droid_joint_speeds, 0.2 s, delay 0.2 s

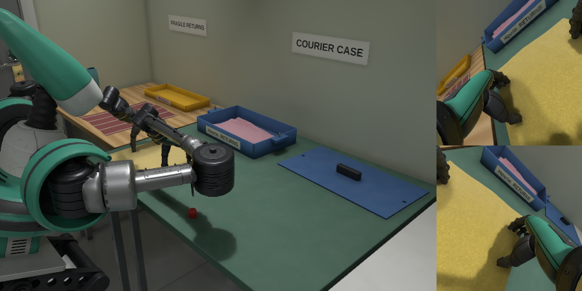R joints 111 33 -84 124 56 -96 90, 501 -19 17, 1 1 -100, 100 -5 1, 78, tips 15 1 125, 21 93 126, 4 95 125, -12 90 121, -28 92 108. L joints 117 71 -90 135 62 -76 66, 509 188 16, 1 0 -100, -100 3 -1, 82, tips 15 1 124, 21 -95 125, 4 -95 125, -12 -95 122, -27 -95 107. Torso joints 87. Base. Camera -122 -961 601, 58 69 -42, 76 -65 -2

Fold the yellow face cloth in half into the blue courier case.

[0.00, -0.01, 0.00, 0.02, 0.00, -0.02, 0.02, 0.65, 0.001, 0.035, -0.008, 0.003, -0.025, -0.003, 0.000, -0.021, -0.003, 0.000, -0.019, 0.000, 0.000, -0.017, 0.005, 0.00, 0.01, 0.00, 0.02, 0.00, -0.01, 0.00, 0.52, 0.003, -0.100, -0.010, -0.003, 0.049, 0.003, 0.000, 0.029, 0.000, 0.000, 0.000, 0.000, -0.002, 0.005, 0.003, 0.000, 0.000, 0.000, 0.00]
